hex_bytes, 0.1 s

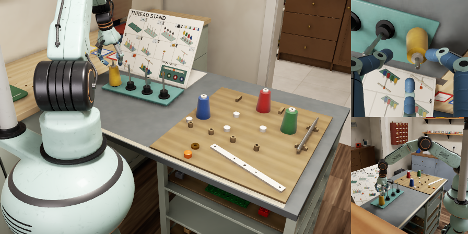R -273 571 1384, 10 99 12, -70 -1 72, 57, tips 0 -37 146, 31 18 147, -32 19 146. Base. Camera 707, -1 53 85, 100 2 0

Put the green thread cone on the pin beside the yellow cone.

7906CC770802810800944800800800800800800800800800800800800
